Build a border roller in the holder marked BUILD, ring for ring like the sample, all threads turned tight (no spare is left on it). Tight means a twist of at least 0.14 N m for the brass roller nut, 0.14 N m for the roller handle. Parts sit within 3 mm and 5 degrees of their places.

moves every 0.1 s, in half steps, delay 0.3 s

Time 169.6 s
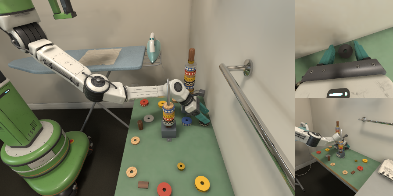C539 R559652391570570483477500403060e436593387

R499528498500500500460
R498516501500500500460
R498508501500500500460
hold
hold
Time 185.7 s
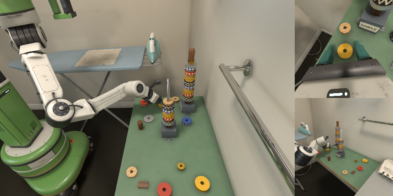C539 R508655432561570538552500415065e403603362

hold
hold
R500498500500500500460
R500500500500500500460
R500500500500500500490
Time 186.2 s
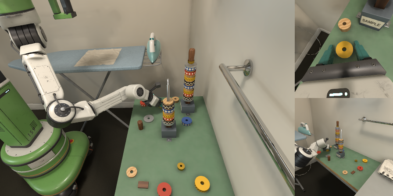C539 R508660432561569538552500415058e402605363

R500500500500500500490
R500500500500500500490
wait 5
R499462496500502500500
R500422492e503470474
R501398481500506500500
R502396470500510500500
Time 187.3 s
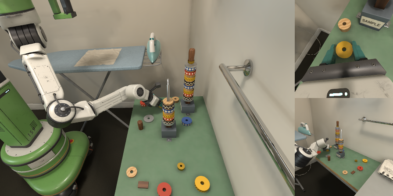C539 R508659432561570537552500415050e402605363

R504394462500514500500
R504394455500516500500
R503396453500516500500e500452469
R505396453500516500500e503450472
R505398453500516500500
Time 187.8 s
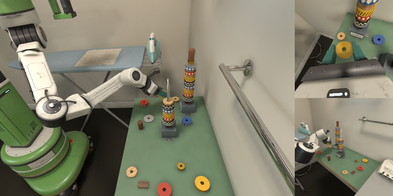C539 R508633425564569532544500410050e403595355

R505396453500516500500
R503396453500516500500
R503396453500516500500
R503398451500516500500
R504400447500516500500
